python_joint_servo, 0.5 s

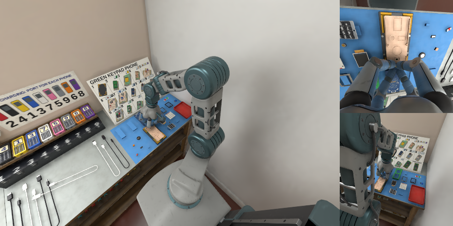R joints 64 -74 7 124 -14 43 -35, 444 -32 47, 6 19 -98, 57 80 19, 9, tips 0 -16 157, 12 0 156, 0 12 156, -15 0 157. Torso joints 478. Base. Camera 4 119 665, 54 -37 -76, -57 -82 0
arm.servo_j([1.125, -1.289, 0.119, 2.172, -0.245, 0.744, -0.612])
arm.gripper.move(0.009)
arm.move_thumb(0.000, -0.016, 0.157)
arm.move_index(0.012, 0.000, 0.156)
arm.move_middle(0.000, 0.012, 0.156)
arm.move_ring(-0.015, 0.000, 0.157)
torso.move(0.478)
base.move(0.000, 0.000, 0.000)

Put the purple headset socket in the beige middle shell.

arm.servo_j([1.124, -1.290, 0.127, 2.177, -0.242, 0.732, -0.616])
arm.gripper.move(0.006)
arm.move_thumb(0.000, -0.014, 0.156)
arm.move_index(0.012, 0.000, 0.155)
arm.move_ring(-0.012, 0.000, 0.156)
